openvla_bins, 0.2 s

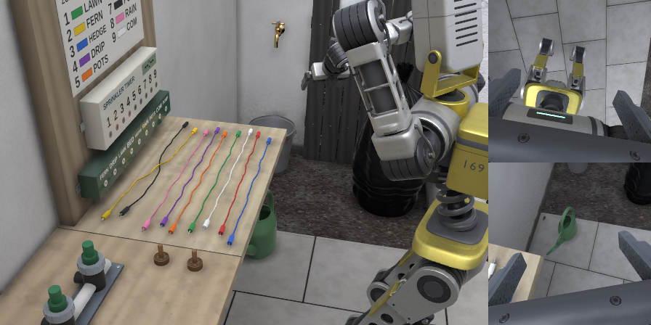R 252 -254 1790, -13 29 95, 98 -10 16, 110. L 280 -304 1355, 0 85 53, 55 -44 71, 110. Base. Camera 909, 0 -85 -53

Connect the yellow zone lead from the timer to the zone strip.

128 128 128 128 128 128 255 128 128 128 128 128 128 255 169 128 128
